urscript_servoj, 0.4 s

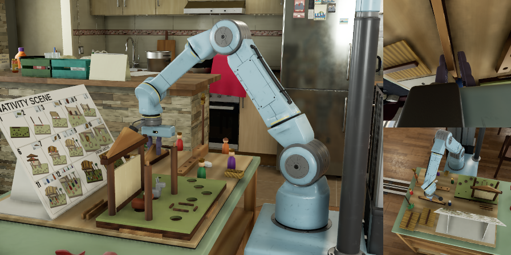R joints 16 30 5 100 -19 59 69, 557 -112 54, 0 0 -100, -100 8 0, 19. Torso joints 481. Base. Camera 1 1237 446, 29 -93 -21, -95 -30 0
servoj([0.2821, 0.5271, 0.0859, 1.7419, -0.3325, 1.0266, 1.2062])
rq_move(187)
set_torso([0.481])
set_base([0.000, 0.000, 0.0000])

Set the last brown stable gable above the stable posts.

rq_move(255)
